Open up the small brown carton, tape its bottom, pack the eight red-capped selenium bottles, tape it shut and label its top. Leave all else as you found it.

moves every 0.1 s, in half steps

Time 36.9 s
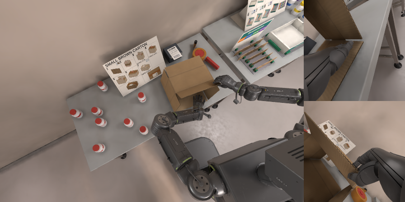C571 R581711349456582536437443552000t514534603i518547605m502543604r490542602l477543592e687675302 L566766327509600500474503404025t546413563i522379581m505371586r485378582l466396570e495684279

R451488469 L490506501494536499500m499508508
R447492469e458520532 L493506501494534499500m499508508
R430502462i500480489m500491494e445534538 L493506501495532502500
R411514454498498499500e423548545 L495506502495530502500
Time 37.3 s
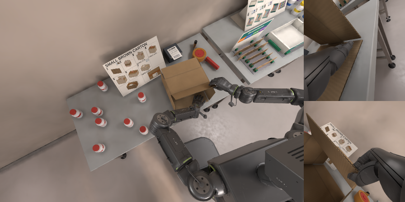C571 R573710345456582537437443552000t514534603i516546605m505543604r490542602l477543592e682678307 L564766327509600498457503410025t546413563i522379581m504372587r485378582l466396570e494681280

R397530451493498492500e401554553
R393542450488498484500e383550555 Lm501508507
R393550458482498479500e376536556
R400554466481498476500e378528548 Lm502507506
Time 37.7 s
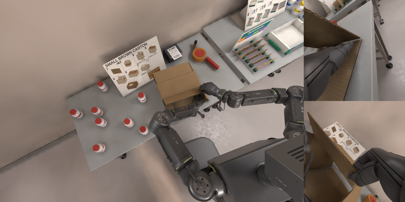C571 R558716339460586533434448554000t514534603i516546604m506544604r490542602l477543592e667686315 L564766328509600498450503414024t546413563i522379581m502373587r485378582l466396570e494679281

R417552473485498481500e398526533
R439546478e424524518
R478516486e470506509 L503506495m502507506
R516486495496500498500e512486502 Lm503507506
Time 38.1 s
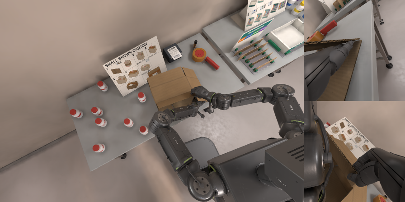C571 R548722336466590528430456556000t514533603i516546604m506544604r490542602l477543592e655690319 L564766328509600498449503414024t546413563i522379581m501374588r485378582l466396570e494678281

R541476500502500505500t499531482i500482490m498491495e547484489
R556470506508500514500e567486477 Lm505505506
R564474503515500519500e578494465
R571474504516498520500t500529483i499480489m501491495e583494456
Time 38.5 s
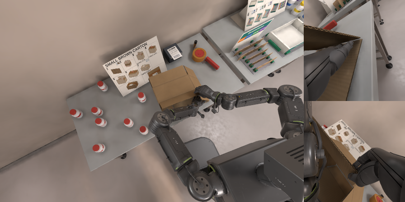C571 R553719336463588530432452556000t513534603i517547604m502543603r490542602l477543592e663688316 L564766328510600498450503414024t546413563i522379581m503373587r485378582l466396570e494679281

R586472513512498516500e594472453 Lm503505505
R604470523e603448449 Lm503504505
R619476533e609432443 Lm502504504
R626486537e601428437 Lm500505505
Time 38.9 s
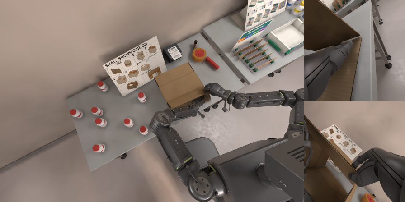C571 R569714339455582536437442552000t513534603i518547604m501543603r490542602l477543592e678683308 L564767328509600497449502414025t546413563i522379581m507371585r485378581l466396570e495678281

R624498540e591432433 L499504497496502503500m499506506
R614510537e572440439 Lm499505506
R581514526e549458456 Lm498505506
R549514515t499529483m503489495e524476477
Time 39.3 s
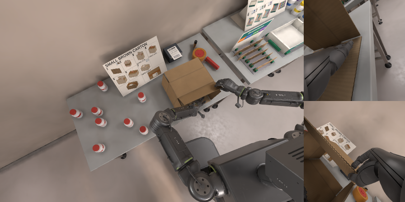C571 R586713345454581537437441551000t513534603i519548605m501544603r490542602l477543592e691674298 L564767328509600497448502414025t546413563i522379581m507371585r485378581l466396570e495678282

Re507490492 Lm497506506
hold
Lm497506506
Lm496506505
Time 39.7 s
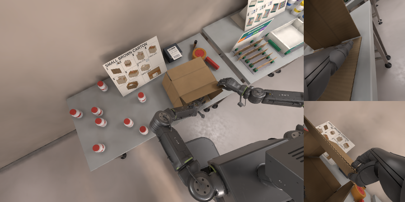C571 R589713346454581537438441551000t514534603i519548605m503545604r490542602l477543592e692672296 L564767328509600497448502415025t546413563i522379581m505371585r485378581l466396570e495678282

R500510496497500496500t498522489i498484492m501491496
Rt499508497i499494498m500497499
Rt500499500i500501500m500501500l500501500 Lm496505505
Rt499499500i499501500m500501500r500502500l500502500 Lm496504505
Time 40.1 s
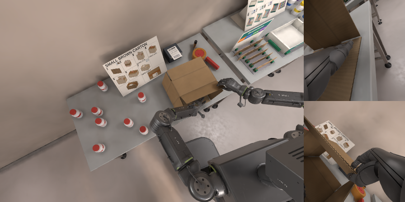C571 R589714346455581538438441552004t515532603i519550605m503546604r490542602l477544592e692673296 L565767328509600497448502415025t546413563i522379581m505371585r485378581l466396570e495678282

Rt499499500i500502500m500502500r500503500l500503500 Lr501500501
Rt499499500i500502500m500502500r500503500l500503500
R499502497t499495500i500505500m500507500r500507500l499507500 Lm496506507
Rt498488500i500511500m500511500r500515500l500512500 Lr501502502
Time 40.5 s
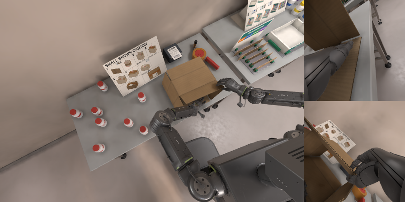C571 R589715346455582537437442552012t514528604i519554605m503551604r490548602l477549592e692673296 L564767328509600497448502415025t546413563i522379581m504371585r485378582l466396570e495678282

Rt498487500i499511500m501511500r500512500l500511500 Lr501503503
Ri499505500m501506500r500509500l500508500
Rt499498500i499499500r500504500l500506500 Lm496506506r500500499
Rt500501501m500500501 Lm495506506
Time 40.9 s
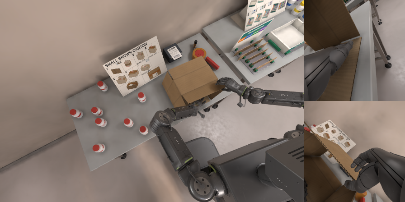C571 R589715346455582536437443552030t512518604i518561605m503560605r489559602l477560592e692673297 L564766328509600497448502415025t546413563i522379581m504371586r486379582l466396570e495678282

hold
hold
hold
Rt500501500
Rt500502500
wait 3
Rt500501499
R496498498
hold
Lm497507507
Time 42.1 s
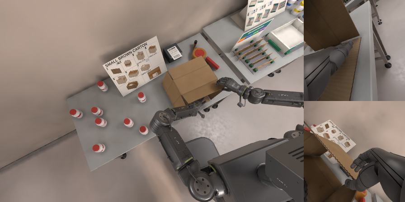C571 R589715346455582536437443552027t513520604i518560605m503559606r489560602l477562592e692673297 L564766328509600497448502415025t546413563i522379581m503371585r486379582l466396570e495678282

hold
hold
R516484470 L488484480
R539470449t500501501 L476466457494498499500
R573466458t500500501 L456446430486494492500
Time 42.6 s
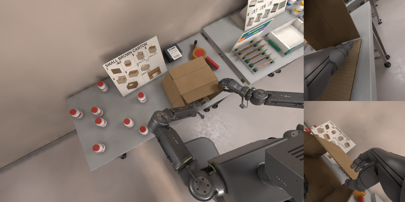C571 R590713343455582536437443552027t513520604i518560605m503559606r489560602l477562592e694671294 L563765326509600496448501415023t546413563i522379581m501374589r486379582l466396570e493676281

R602468485 L442436407475490484500
R620476513 L429432395467488477500m502496496
R626482528497500501500 L424432388462486474500m503494494
R609488530485504506500 L423432387458486473500
